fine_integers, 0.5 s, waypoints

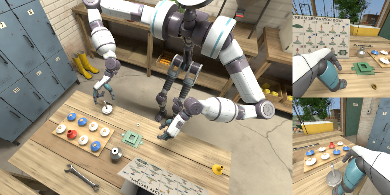R 644 -281 84, 31 43 -85, 82 -58 1, 68, tips 21 -3 153, 21 118 155, 9 54 93. L 620 166 82, 22 -53 -82, -93 -37 0, 23, tips 21 -28 153, 22 -88 155, 9 -55 93. Base. Camera 975 289 899, -51 -34 -79, -57 82 2
64372,-28108,8413,-24913,-12925,-7142,6808,2088,-254,15297,2133,11796,15450,877,5390,9320,62016,16609,8172,22495,-15217,7095,2291,2120,-2782,15321,2213,-8774,15498,888,-5451,9280,0,0,0

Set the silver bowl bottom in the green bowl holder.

66348,-25159,2401,-24911,-12924,-7134,6754,2098,-243,15301,2137,11816,15448,878,5392,9332,62035,16621,8165,22495,-15217,7095,2290,2151,-2837,15318,2170,-8803,15495,834,-5449,9291,2,5,-1
